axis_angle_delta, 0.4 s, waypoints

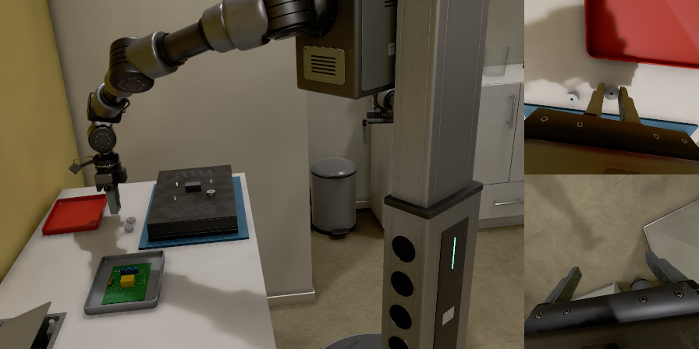R 425 -503 24, 0 0 -100, 74 68 0, 110. L 587 462 42, 0 -1 -100, 79 -61 0, 24. Base. Camera -717 955 645, 73 -57 -37, -63 -77 -6

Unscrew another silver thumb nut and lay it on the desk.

right position: -0.1 0.0 0.0
left position: -0.1 -0.1 -2.8; rotation: 0.01 -0.03 -1.00 16.2; gripper: 2.0
base: 0.0 0.0 0.0
